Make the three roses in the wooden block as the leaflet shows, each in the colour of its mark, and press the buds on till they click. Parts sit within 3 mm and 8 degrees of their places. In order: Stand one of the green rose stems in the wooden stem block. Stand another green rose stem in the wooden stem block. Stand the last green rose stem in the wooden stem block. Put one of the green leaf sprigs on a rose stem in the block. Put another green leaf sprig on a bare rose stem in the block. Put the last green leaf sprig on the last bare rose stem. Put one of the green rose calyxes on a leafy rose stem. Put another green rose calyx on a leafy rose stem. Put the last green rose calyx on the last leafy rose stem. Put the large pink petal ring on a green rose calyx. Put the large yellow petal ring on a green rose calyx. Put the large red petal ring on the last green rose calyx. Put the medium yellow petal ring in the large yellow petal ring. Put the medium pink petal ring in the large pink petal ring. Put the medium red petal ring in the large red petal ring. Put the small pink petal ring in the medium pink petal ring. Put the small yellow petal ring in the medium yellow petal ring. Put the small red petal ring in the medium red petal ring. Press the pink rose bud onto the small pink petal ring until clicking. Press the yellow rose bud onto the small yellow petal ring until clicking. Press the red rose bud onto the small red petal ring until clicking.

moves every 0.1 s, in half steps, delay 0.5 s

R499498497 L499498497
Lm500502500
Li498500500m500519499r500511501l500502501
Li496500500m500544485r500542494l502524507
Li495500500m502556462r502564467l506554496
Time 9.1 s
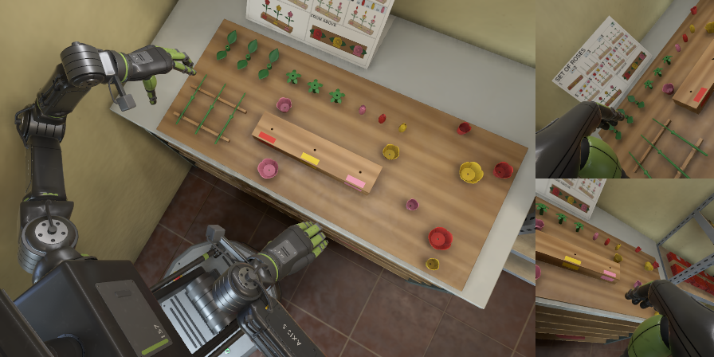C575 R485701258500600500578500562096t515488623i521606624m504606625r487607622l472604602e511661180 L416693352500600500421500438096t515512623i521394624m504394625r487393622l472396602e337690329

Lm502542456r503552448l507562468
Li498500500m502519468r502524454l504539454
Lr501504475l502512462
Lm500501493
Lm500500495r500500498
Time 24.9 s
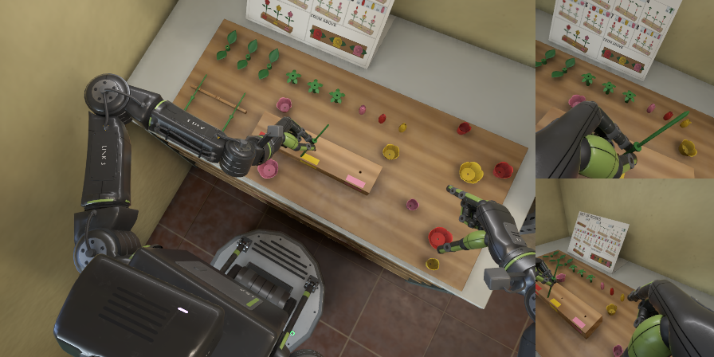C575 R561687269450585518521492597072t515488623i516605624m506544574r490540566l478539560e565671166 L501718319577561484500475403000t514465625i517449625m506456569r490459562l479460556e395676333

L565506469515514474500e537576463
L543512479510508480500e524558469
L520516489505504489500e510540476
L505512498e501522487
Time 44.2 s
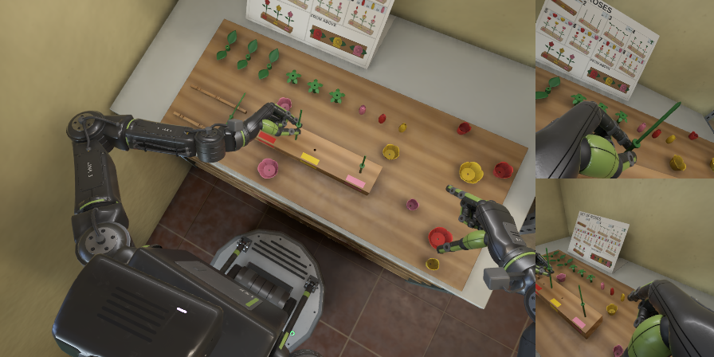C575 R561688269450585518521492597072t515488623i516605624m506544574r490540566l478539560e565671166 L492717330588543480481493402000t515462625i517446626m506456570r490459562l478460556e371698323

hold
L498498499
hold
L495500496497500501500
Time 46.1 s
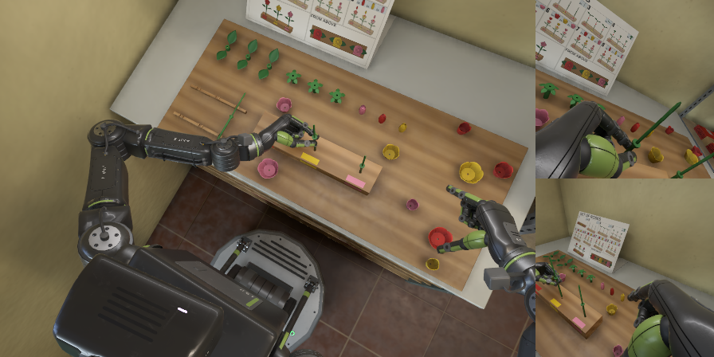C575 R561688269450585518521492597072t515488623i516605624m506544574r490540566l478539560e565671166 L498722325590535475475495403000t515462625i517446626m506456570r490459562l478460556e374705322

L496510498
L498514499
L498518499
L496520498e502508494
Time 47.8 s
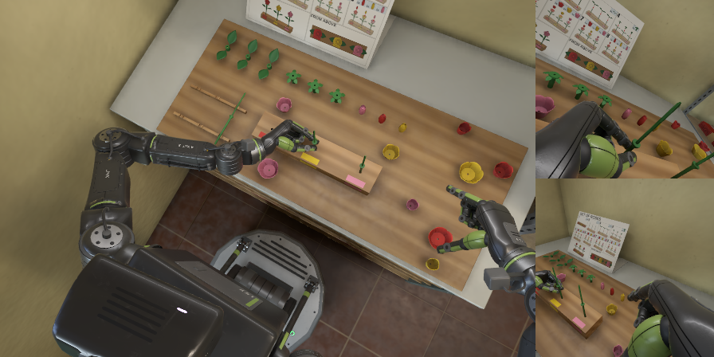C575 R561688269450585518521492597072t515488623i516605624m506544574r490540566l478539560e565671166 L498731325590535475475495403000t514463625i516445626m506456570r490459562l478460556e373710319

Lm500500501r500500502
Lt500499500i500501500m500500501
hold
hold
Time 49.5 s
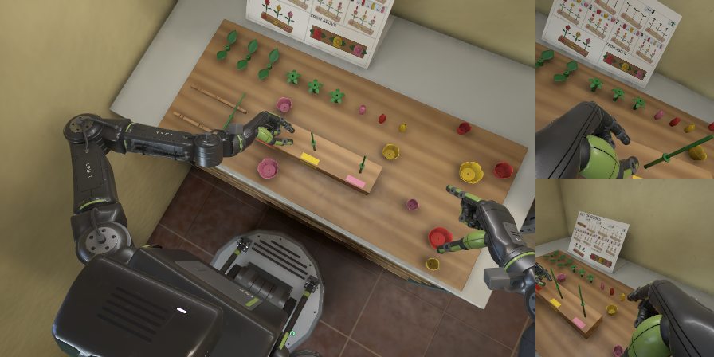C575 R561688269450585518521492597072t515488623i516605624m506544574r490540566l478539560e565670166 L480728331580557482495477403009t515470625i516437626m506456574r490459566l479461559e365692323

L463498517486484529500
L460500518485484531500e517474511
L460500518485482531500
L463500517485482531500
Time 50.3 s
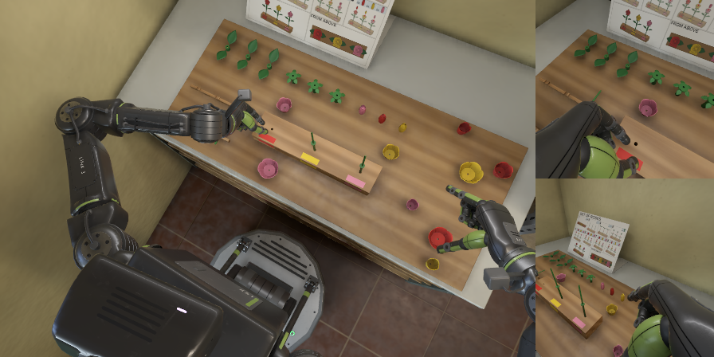C575 R561688269450585518521492597072t515488623i516605624m506544574r490540566l478539560e565671166 L463729338553583483534461415009t515470625i516437626m506456574r490459566l479461559e370681327

L463504517486484529500
L463506517486484529500e525482508
L463508517485484531500e527470509
L462508519485482531500e531468509
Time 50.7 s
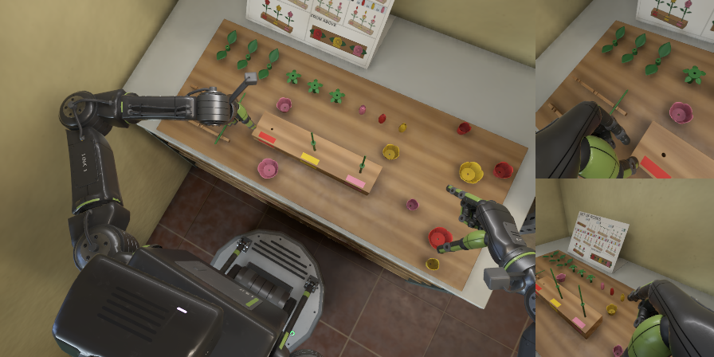C575 R561688269450585518521492597072t515488623i516605624m506544574r490540566l478539560e565671166 L454730342535591478554461425009t515470625i516437626m506456574r490459566l479461559e375679329

L463512517486482529500e533470509
Re500500500 L465516516487484527500e534476506
Re500504500 L472520514487486525500e536484507
L482526508493492517500e531490504
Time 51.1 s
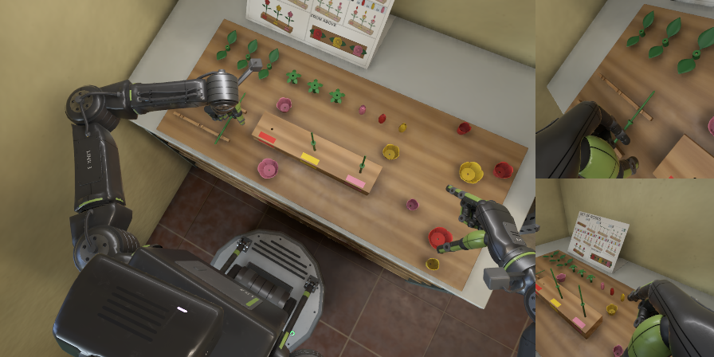C575 R561687269450585518521492597072t515488623i516605624m506544574r490540566l478539560e565671166 L444732346515594470573469439009t515470625i516437626m506456574r490459566l479461559e380675331

L490528502e521490502
Re501500503 L496516500499500502500
hold
hold
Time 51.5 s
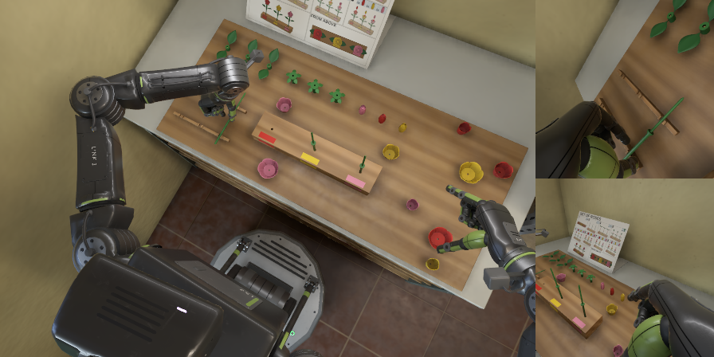C575 R561688269450585518521492597072t515488623i516605624m506544574r490540566l478539560e565670166 L437736349501592461585478451009t515470625i516437626m506456574r490459566l479461559e387670332

L498502499
hold
hold
L496508500
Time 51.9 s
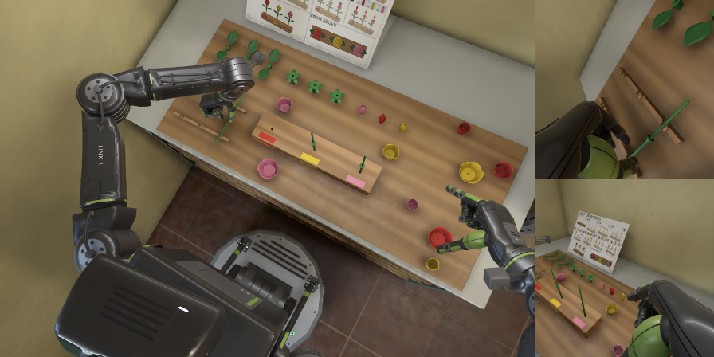C575 R561687269450585518521492597072t515488623i516605624m506544574r490540566l478539560e565670166 L437739349500592460585479452009t515470625i516437626m506456574r490459566l479461559e390668332

L495520502501498498500
L495528502
L495530502
L496526500
L498520499
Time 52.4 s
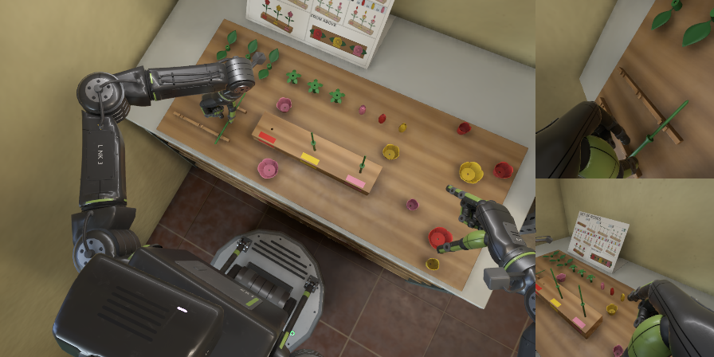C575 R561688269450585518521492597072t515488623i516605624m506544574r490540566l478539560e565670166 L437740349500592460585480452009t515470625i516437626m506456574r490459566l479461559e390668332

hold
L498500499
hold
hold
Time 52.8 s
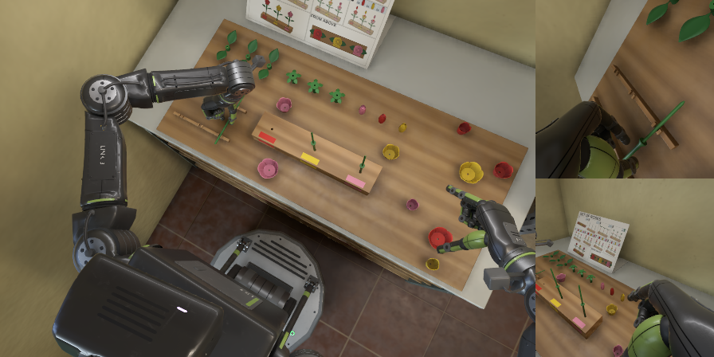C575 R561688269450585518521492597072t515488623i516605624m506544574r490540566l478539560e565670166 L436746350500592460585479452009t515470625i516437626m506456574r490459566l479461559e391672332

hold
Lt500494500i500506500
hold
Lt500494500i501506500
Lt500495500i501507500
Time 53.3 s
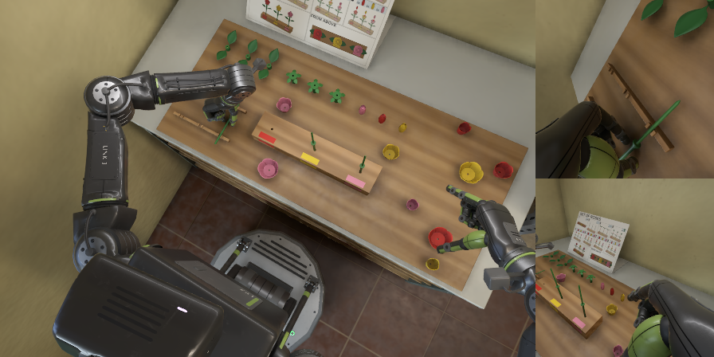C575 R561688269450585518521492597072t515488623i516605624m506544574r490540566l478539560e565670166 L436748350500592461585479452009t515470625i516437626m506456574r490459566l479461559e391672332

Lt500495500i501506500
Lt500495500i501506499
Lt500496499i501506498
Lt500496498m500501498r500500498l500500498
Li500504498m500500497r500500497
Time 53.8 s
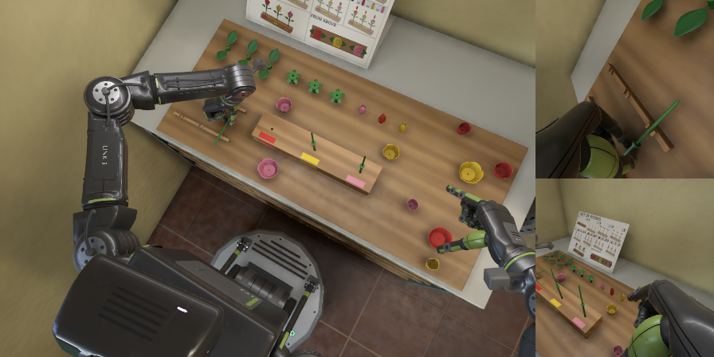C575 R561688269450585518521492597072t515488623i516605624m506544574r490540566l478539560e565670166 L436748350500592461585479452000t515464625i516443626m506456574r490459566l479461559e391672332

Lm500500497
Lm500500497r500500498l500499498
hold
hold
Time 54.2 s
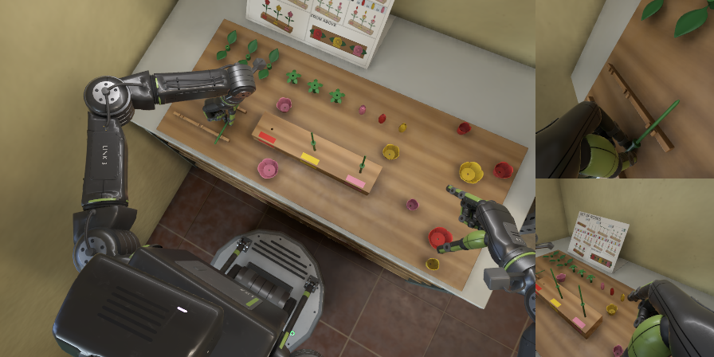C575 R561688269450585518521492597072t515488623i516605624m506544574r490540566l478539560e565670166 L436748350500592461585479452000t515463625i517446626m506456573r490459565l479461558e391672332

L498482499
L498468499503502497500
L499464497510506487500
L498464495516510478500
L502464494520512474500
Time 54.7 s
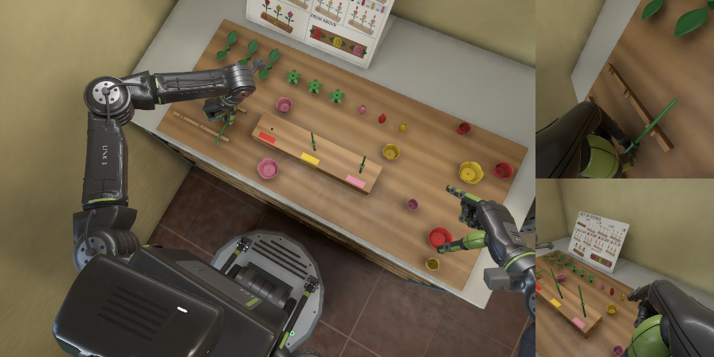C575 R561688269450585518521492597072t515488623i516605624m506544574r490540566l478539560e565670166 L436748350500592461585479452000t515462624i516446626m506456570r490459562l478460556e391672332

L507464494520514474500
L511466494520514474500
L514468493520514472500
L516470492522514472500
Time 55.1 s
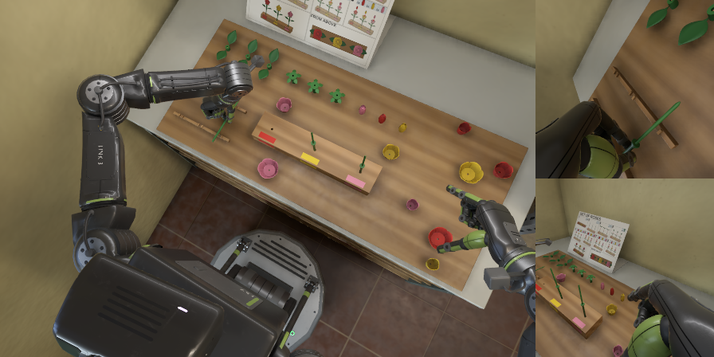C575 R561688269450585518521492597072t515488623i516605624m506544574r490540566l478539560e565670166 L437741350507594467581475447000t515462624i516446626m506456569r490459562l478460556e384669331

L517472490522514472500
L519474491520514472500
L521474491520514472500
L521476491520514472500
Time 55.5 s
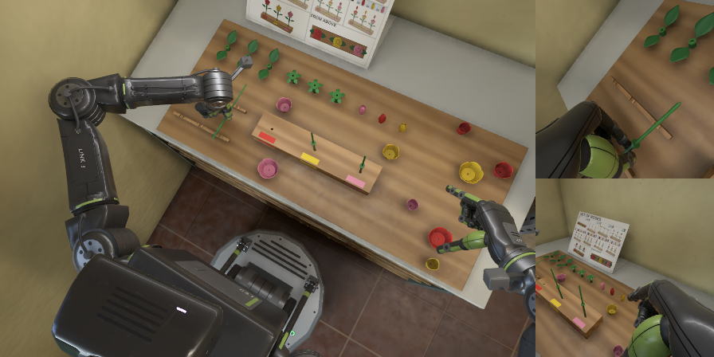C575 R561688269450585518521492597072t515488623i516605624m506544574r490540566l478539560e565671166 L440734349524595481569469434000t515462624i516446626m506456569r490459562l478460556e373666328

L522478490520514472500
L522480490520514472500t502496499e472504484
L524480490520514472500
L525480491522514472500
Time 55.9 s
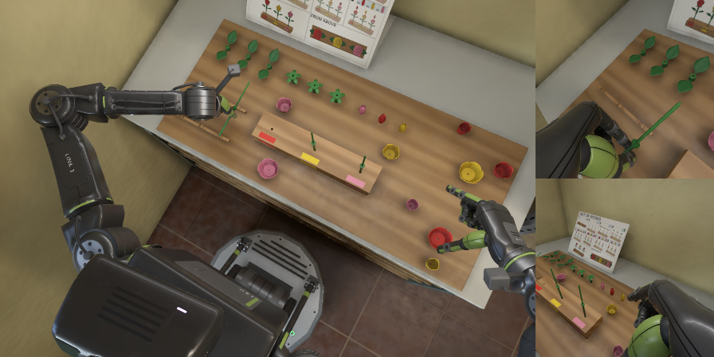C575 R561688269450585518521492597072t515488623i516605624m506544574r490540566l478539560e565671166 L445729348540591492557468424000t515462624i516446626m506456569r490459562l478460556e364667325

L525482491522514472500
L525484491520514472500
L526486489520514472500
L528486490520514472500
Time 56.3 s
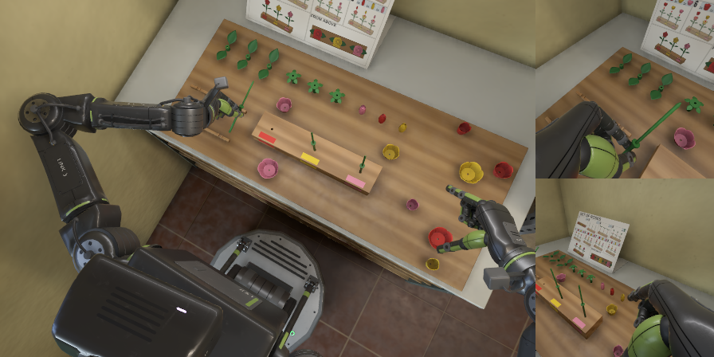C575 R561688269450585518521492597072t515488623i516605624m506544574r490540566l478539560e565671166 L452723347560580501539472413000t515462624i516446626m506456569r490459562l478460556e358668322

L529488493520514472500
L529490493521514470500
L530494491520514472500
L527498492520512474500
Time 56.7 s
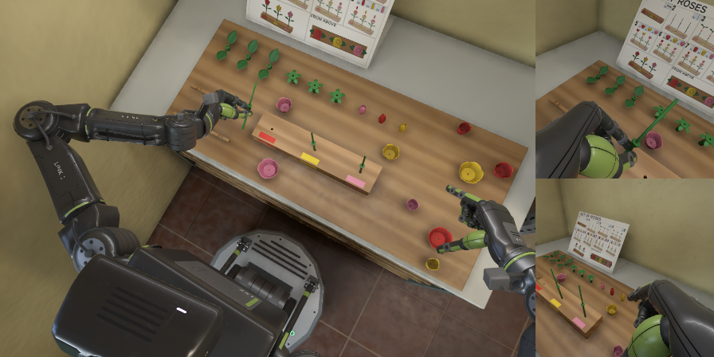C575 R561687269450585518521492597072t515488623i516605624m506544574r490540566l478539560e565671166 L458720345576565506525480405000t516462624i516446626m506456569r490459562l478460556e354673319

L522502494518510477500e502546494
L513512495513508484500e501544492
L506516496506504490500e500532494
L501510498504502495500
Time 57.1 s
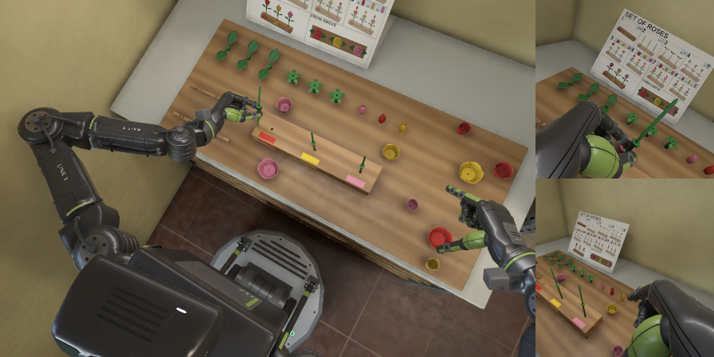C575 R561687269450585518521492597072t515488623i516605624m506544574r490540566l478539560e565671166 L465717344587549506512491401000t516462624i516446626m506456569r490459562l478460556e353679319

L498502499
L497498501501500498500
hold
hold
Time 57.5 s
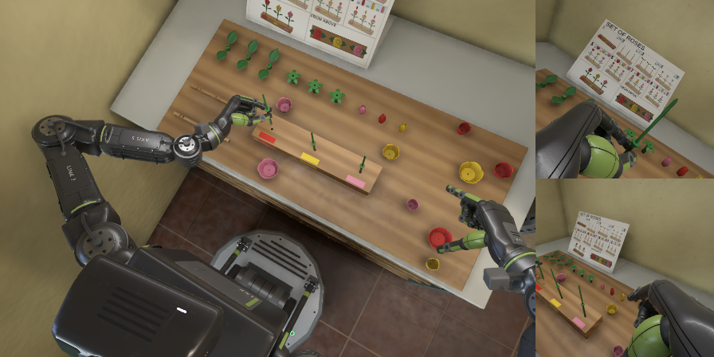C575 R561687269450585518521492597072t515488623i516605624m506544574r490540566l478539560e565671166 L470719342593536505505501400000t516462624i516446626m506456569r490459562l478460556e353687317

hold
L495502496499500502500
L492506492
L492506492499500502500e494508493
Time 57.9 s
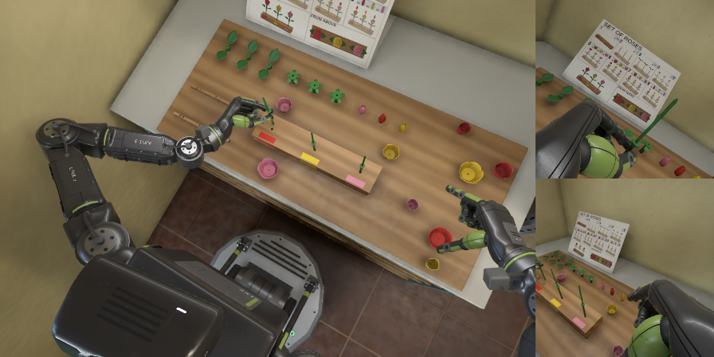C575 R561687269450585518521492597072t515488623i516605624m506544574r490540566l478539560e565671166 L470720342594534504504502400000t516462624i516446626m506456569r490459562l478460556e353688317

L492506492497500503500t500496498e494508493
Le498508495
L497500497500500500500
hold
hold
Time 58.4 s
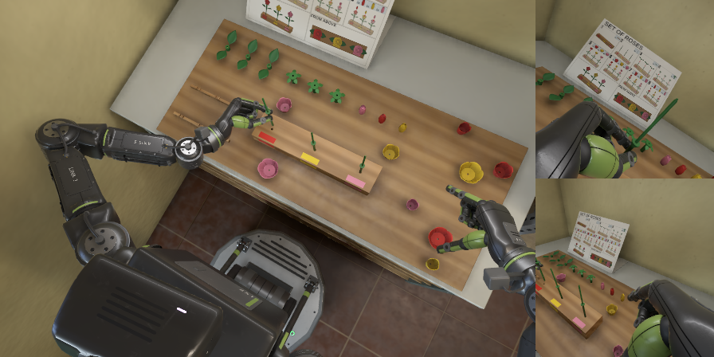C575 R561687269450585518521492597072t515488623i516605624m506544574r490540566l478539560e565671166 L469721341593535504504502400000t516462624i516446626m506456569r490459562l478460556e352689316

hold
L500502500
L501504498
L501506498
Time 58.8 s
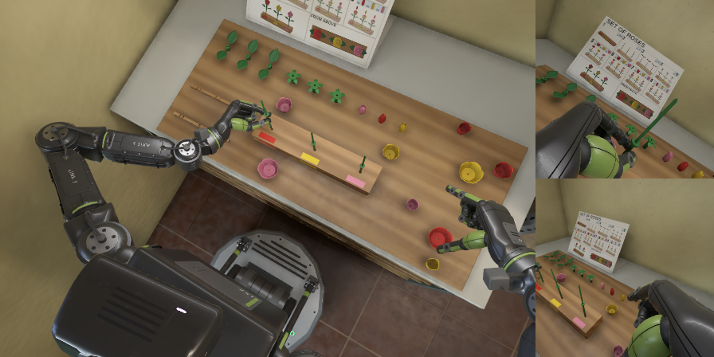C575 R561687269450585518521492597072t515488623i516605624m506544574r490540566l478539560e565671166 L468722341593536504504500400000t515462624i516446626m506456569r490459562l478460556e352690316

L500506500e500514496
L498506499e499516493
L498508499e498514495
L498510499e500512496
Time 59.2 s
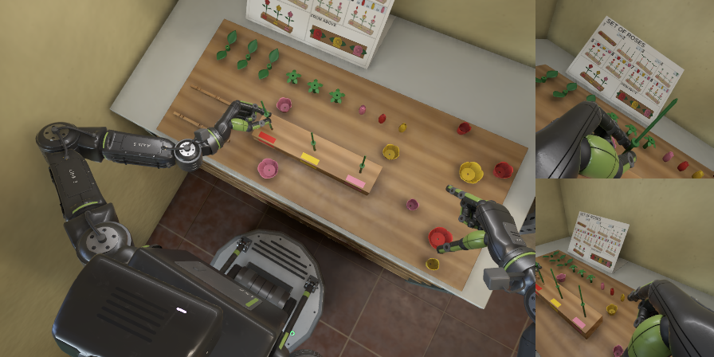C575 R561687269450585518521492597072t515488623i516605624m506544574r490540566l478539560e565671166 L469722341593536504504500400000t515462624i516446626m506456569r490459562l478460556e352690316

L498514499e500516494
L498518499e500518494
L498522499e500518494
L498520499e500516494
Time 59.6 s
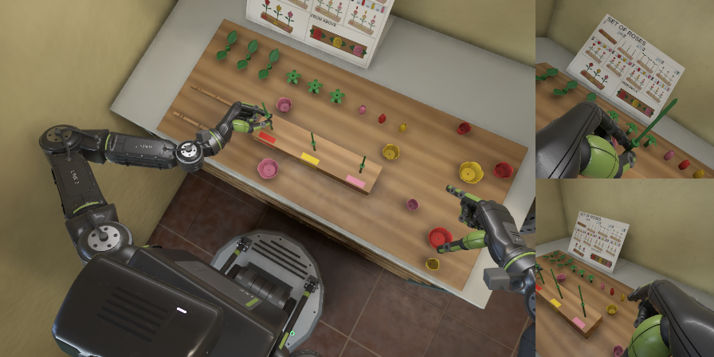C575 R561688269450585518521492597072t515488623i516605624m506544574r490540566l478539560e565671166 L469725341593536504504500400000t515462624i516446626m506456569r490459562l478460556e352693315

L498516499e500516494
hold
L498500499
hold
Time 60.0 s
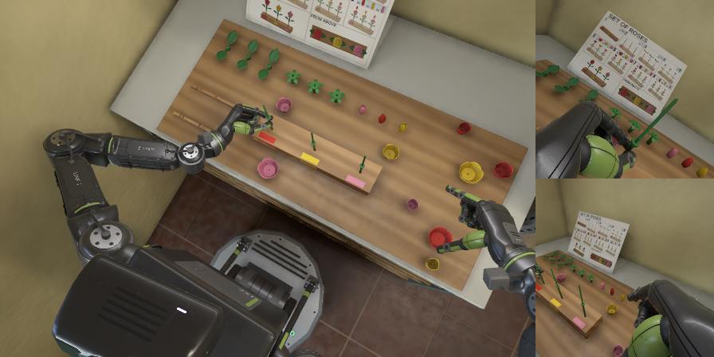C575 R561687269450585518521492597072t515488623i516605624m506544574r490540566l478539560e565671166 L469729341593536504504500400000t515462624i516446626m506456569r490459562l478460556e352697313

hold
Lt500498500i500502500
Lt499500500i500501500
Lt500502500i500498500
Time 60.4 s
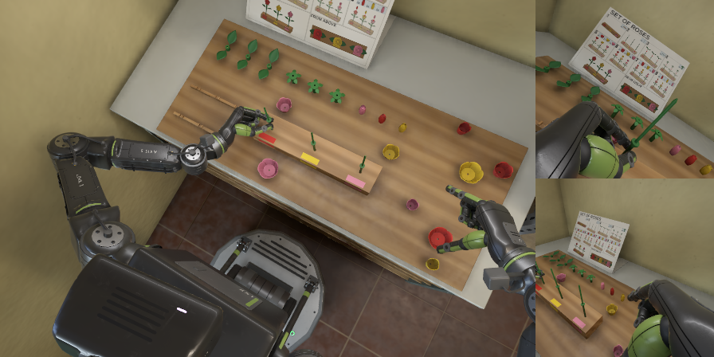C575 R561687269450585518521492597072t515488623i516605624m506544574r490540566l478539560e565671166 L469731341593536504504501400000t515462624i516446626m506456569r490459562l478460556e352699313

Lt500504500i499496500
Lt501504500i500495500
Li499495500m500500501r500500501l500500501
Lt500501500m500500502r500500502l500500502
Lm500500502
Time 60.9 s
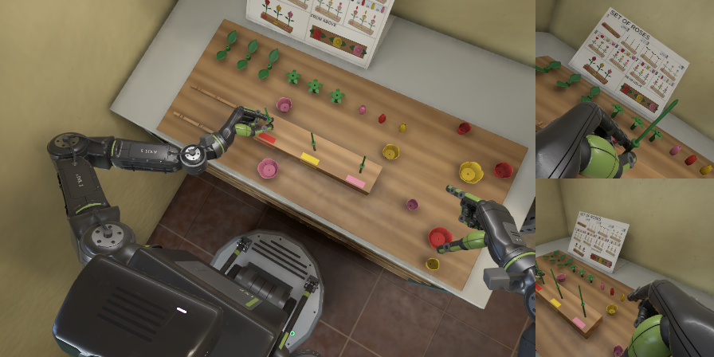C575 R561687269450585518521492597072t515488623i516605624m506544574r490540566l478539560e565671166 L469731341593536504504500400000t514464624i516445626m506456569r490459562l478460556e352699313

Lm500500502r500500502
Li500499500m500500502r500500502l501500501
Lt500501501m500500502
Lm500500502
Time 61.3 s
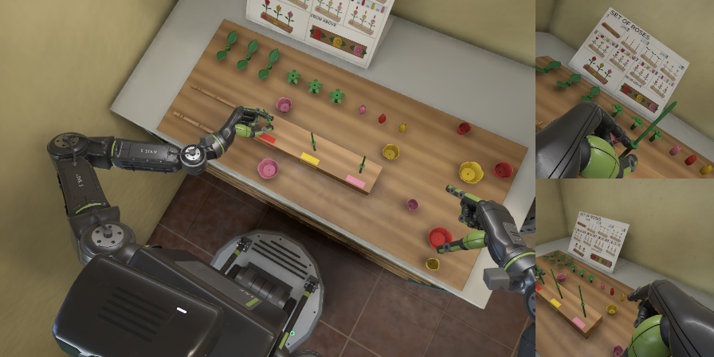C575 R561687269450585518521492597072t515488623i516605624m506544574r490540566l478539560e565671166 L469731341593536504504500400004t515467624i515440626m506456571r490459563l478460557e352699313

Lr500500501l500501501
L492496499
L478490500e478496484
L467486501499498502500t500506500i499493500e470490479
L463484506497494507500e473484482
L470484520495492513500
L483490536492488520500
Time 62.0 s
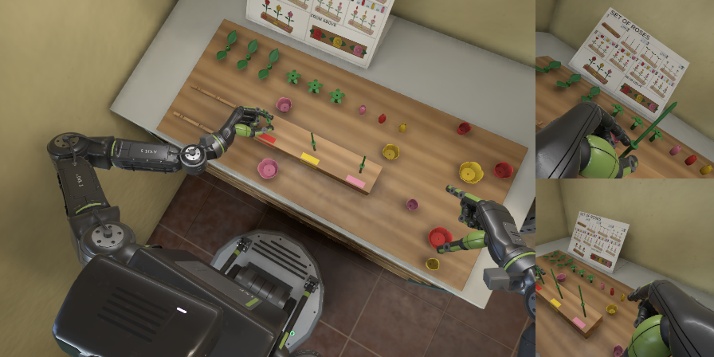C575 R561688269450585518521492597072t515488623i516605624m506544574r490540566l478539560e565671166 L468731341593536504504500400005t515468625i516439626m507456574r490460566l479461559e352698312

L496494546491484527500
L503496551490484530500
L504496552488484530500
L505498550488482530500
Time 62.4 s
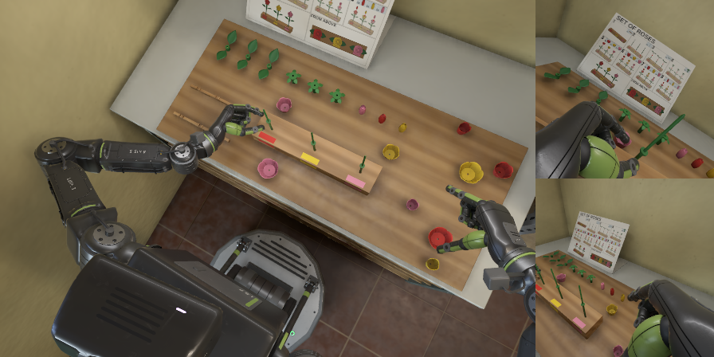C575 R561687269450585518521492597072t515488623i516605624m506544574r490540566l478539560e565671166 L461728343591541507508498400014t515473625i515433626m507456574r490460566l478461559e346695309

L508500549490482530500
L510500550490484528500
L509500551490484528500
L509500551488482530500e568488535
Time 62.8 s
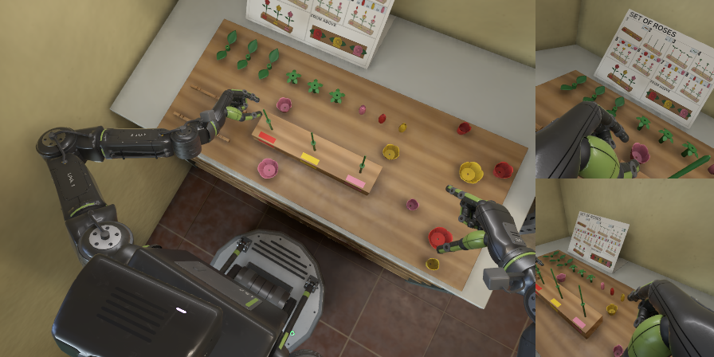C575 R561688269450585518521492597072t515488623i516605624m506544574r490540566l478539560e565671166 L461728354579560513521493402015t515474625i515432626m507456574r490460566l478461559e353693316

L510502550488482530500e573484533
L510502550490482528500
L511504550490482528500
L511506550490482530500
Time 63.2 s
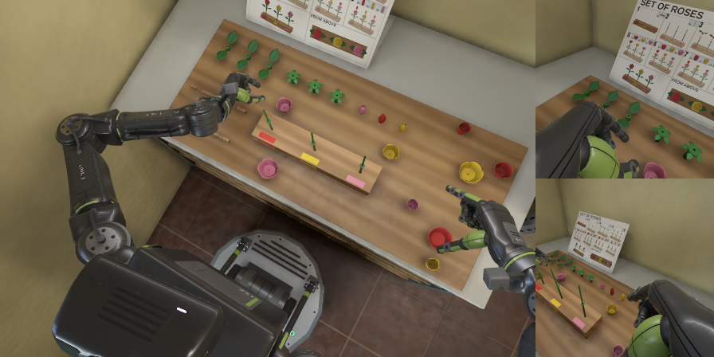C575 R561688269450585518521492597072t515488623i516605624m506544574r490540566l478539560e565671166 L462729366562577516535491407015t515474625i515432626m507456574r490460566l478461559e366692323

L511506550490484530500
L512508548490484528500
L512512544491484527500
L509518541492484525500
